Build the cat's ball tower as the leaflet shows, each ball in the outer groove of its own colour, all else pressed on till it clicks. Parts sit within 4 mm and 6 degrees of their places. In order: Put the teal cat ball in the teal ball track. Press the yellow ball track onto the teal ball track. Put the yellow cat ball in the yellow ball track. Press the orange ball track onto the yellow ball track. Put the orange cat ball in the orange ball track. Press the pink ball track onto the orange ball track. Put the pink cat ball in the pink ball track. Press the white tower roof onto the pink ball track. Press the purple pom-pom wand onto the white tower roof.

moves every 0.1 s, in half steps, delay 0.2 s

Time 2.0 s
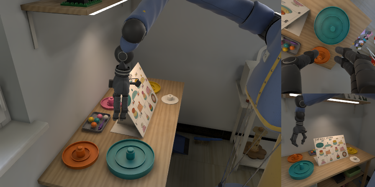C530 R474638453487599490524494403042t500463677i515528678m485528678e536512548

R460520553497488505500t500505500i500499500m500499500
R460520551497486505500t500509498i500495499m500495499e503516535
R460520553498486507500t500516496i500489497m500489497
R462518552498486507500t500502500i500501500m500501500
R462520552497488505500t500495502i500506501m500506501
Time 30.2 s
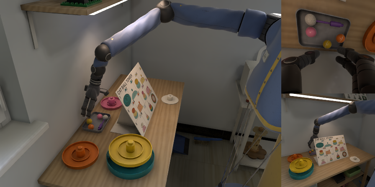C530 R427681516474596490488486402046t500465676i515534678m485534678e534553578

R506542498502498499500m500496500e493528485
R506538498t500504500i500496500m500496500e493530485
R506534500i500496500m500497500
R504524501t500507498i500495499m500495499
R507516502t500501500i500498500m500499500
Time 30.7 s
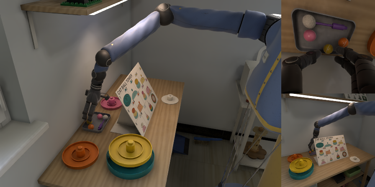C530 R428689516475596490488487402038t500469676i515530678m485529678e534558577

R506502504t500507498i500495499m500495499
R507498508t500497501i500502501m500501501
R507500508t500505499i500496499m500495499
R506500506t500496502i500502501m500502501
R506502504m500502501
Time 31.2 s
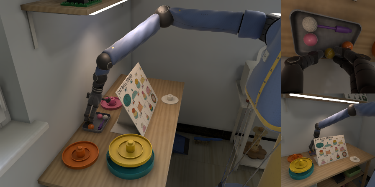C530 R429693517474596490488487402027t500475675i515525677m485525677e534560578

R505502503
R504504501
hold
hold
hold
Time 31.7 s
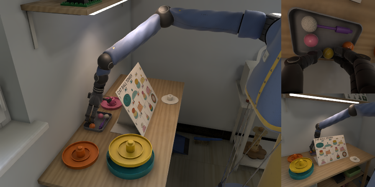C530 R430694519474596490488487402033t500472677i515526678m485527678e535561579

hold
hold
R501496497500500500500
hold
hold
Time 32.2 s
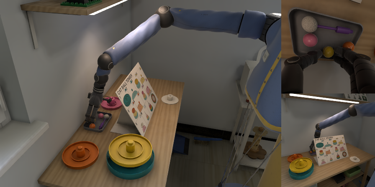C530 R430694519474596490488487402033t500472677i515526678m485527678e535561579

hold
hold
hold
hold
hold
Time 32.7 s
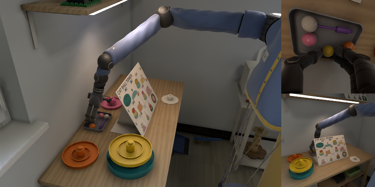C530 R430694519474596490488486402033t500472677i515526678m485527678e535561579

hold
hold
hold
hold
R502498499
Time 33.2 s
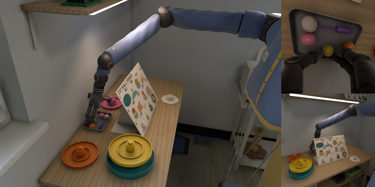C530 R430694519474596490488486402033t500472677i515526678m485527678e535561579

hold
hold
hold
hold
hold
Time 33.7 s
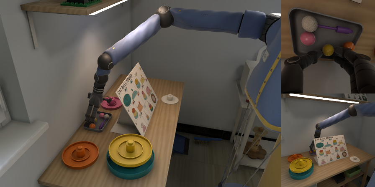C530 R430694519474596490488486402033t500472677i515527678m485527678e535561579

hold
Ri500501500
hold
hold
hold
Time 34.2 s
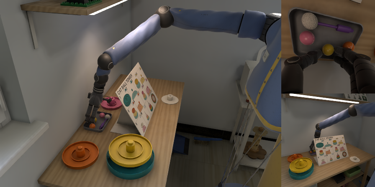C530 R430694519474596490488486402033t500472677i515527678m485527678e535561579

R501494497
R506478500
R511460503
R514450504
R515454501
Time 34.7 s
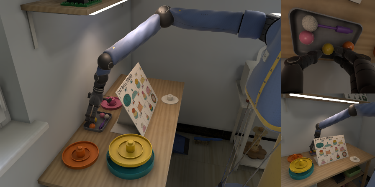C530 R430693519474596490488486402033t500472677i515527678m485527678e535560580

R511462501e504478505
R507472502
R504484501
hold
hold
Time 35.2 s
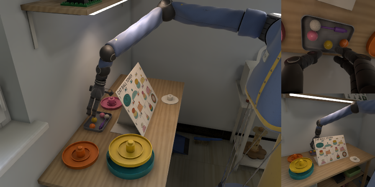C530 R433683520474596490489487402033t500472677i515527678m485527678e537552584

hold
R505516496501500491500
R506534494503500484500
R503544491505500482500
R499540492505500484500
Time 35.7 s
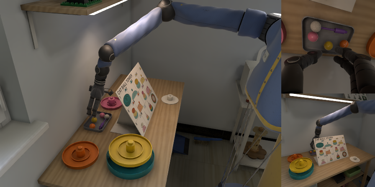C530 R434685520478597490488487402033t500472677i515527678m485527678e536553583

R500532494503500489500
R501522497
R502512499
hold
hold
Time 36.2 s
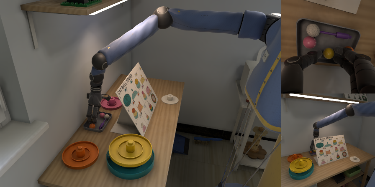C530 R434694519488599492487491401033t500472677i515527678m485527678e532560572

hold
Rt500506500i500495500m500494500
hold
Rt500506500i500495500m500494500
Rt500501499i500499500m500498499
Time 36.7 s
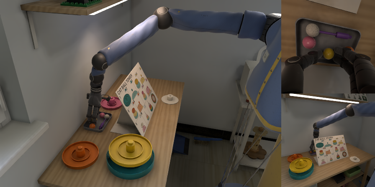C530 R433694519488599492487491401028t500474677i515525678m485525678e532561571

Rt500504498i500498499m500496498
Rt500507497i500496498m500494498
Rt500509497i500494498m500494498
Rm500494498
hold
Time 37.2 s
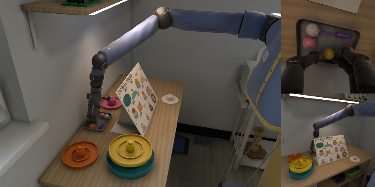C530 R433694519488599492487491401025t500476676i515523678m485523678e532561571

hold
R499488496
R496472493502500499500
R492452482502502499500e493478471
R491436467502502499500e490468463
R495430447502502499500
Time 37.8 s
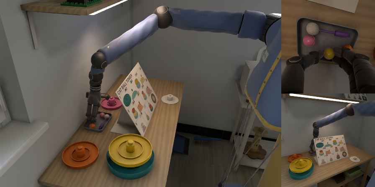C530 R432691518488599493487491401024t500476676i515523678m485523678e532560571

R501432426503504501500
R511446410503506501500
R516452400503506501500
R525462402503504503500e490482449
R532470399501504504500e492486456
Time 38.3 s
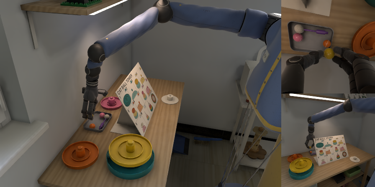C530 R433675501487599495483493402024t500476676i515523678m485523678e530550562

R540472403500504506500e493490466
R549474406498504507500e496488476
R557474410498502507500
R565476414498502507500
R566476413497502509500
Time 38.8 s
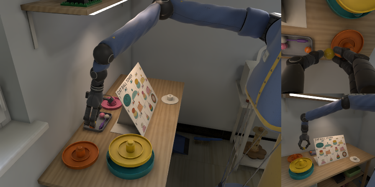C530 R443668476482598496480492402024t500476676i515523678m485523678e528544554

R567478415497502509500
R568482419498502507500e497488472
R568486423498502507500
R561494430498502507500
R554504440499502504500
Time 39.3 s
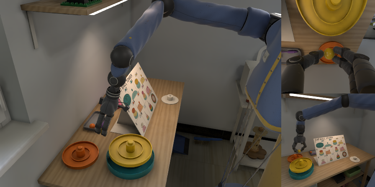C530 R460663455474596494479489403024t500476676i515523678m485523678e528541549

R542514455499500503500
R527524474499500503500
R517524488
hold
hold
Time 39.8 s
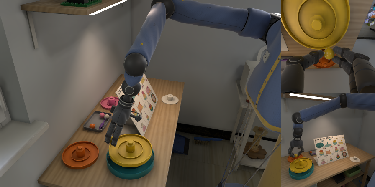C530 R471666443470595494478487403024t500476676i515523678m485523678e527542543

hold
R502518499e498510492
R502538499e496526493
R501544497501500502500e495532491
R501538497
